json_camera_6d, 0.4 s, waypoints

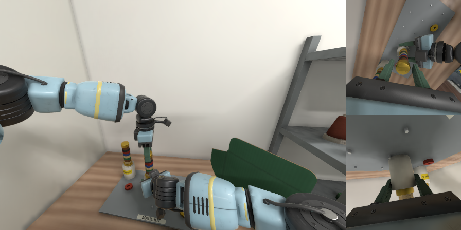R -103 290 525, -41 30 86, -86 17 -47, 57. L -102 163 479, 0 94 35, 10 34 -93, 48. Base. Camera 522, 0 -94 -34
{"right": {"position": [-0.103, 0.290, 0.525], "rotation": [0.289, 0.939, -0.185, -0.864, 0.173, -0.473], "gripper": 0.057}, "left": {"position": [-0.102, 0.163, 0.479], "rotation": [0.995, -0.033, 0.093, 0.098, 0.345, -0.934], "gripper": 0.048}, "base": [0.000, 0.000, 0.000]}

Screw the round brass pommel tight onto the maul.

{"right": {"position": [-0.102, 0.290, 0.525], "rotation": [0.289, 0.939, -0.185, -0.865, 0.173, -0.472], "gripper": 0.047}, "left": {"position": [-0.101, 0.163, 0.479], "rotation": [0.995, -0.035, 0.095, 0.102, 0.343, -0.934], "gripper": 0.024}, "base": [0.000, 0.000, 0.000]}
